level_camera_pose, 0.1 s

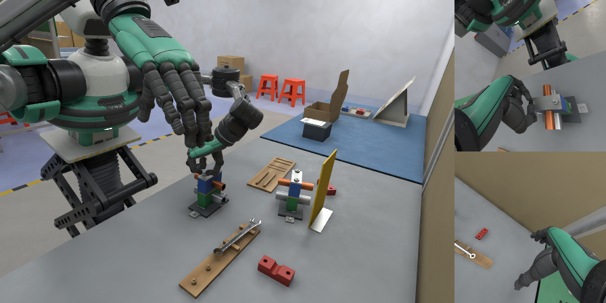R -70 122 349, 0 100 0, 82 0 -58, 96, tips 15 -12 123, 21 106 124, 4 106 125, -13 107 122, -28 104 102. L -45 370 636, 0 100 -1, 98 0 -21, 3, tips 17 -34 106, 18 -58 108, 6 -45 63, -10 -43 57, -22 -42 52. Base. Camera 483, 2 42 91, 100 -6 0
R483531337500600500582500442096t500500500i500500500m500500500r500500500l500500500 L489592409500600499598500479003t500500500i500500500m500500500r500500500l500500500 B500500500

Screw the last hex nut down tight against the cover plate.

L489593409500600500576500435000t502492496i502509495
